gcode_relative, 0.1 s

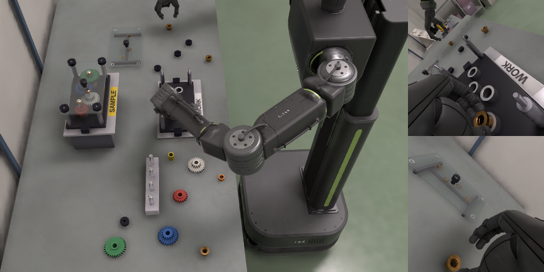R 513 -399 67, 0 0 -100, 100 0 0, 35, tips 13 15 105, 20 63 106, 5 63 105, -9 33 56, -18 33 50. L 501 67 52, 0 0 -100, 0 100 0, 17, tips 12 -24 104, 19 -54 105, 5 -53 105, -9 -35 47, -18 -35 42. Base. Camera 457 1000 1173, -3 -60 -80, -100 5 0

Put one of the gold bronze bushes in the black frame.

T1 G91 G1 X0.0 Y0.0 Z0.0 A0.0 B0.0 C0.0 S35.5
T2 G91 G1 X-0.6 Y-0.1 Z-0.6 A0.1 B0.0 C-3.3 S2.0
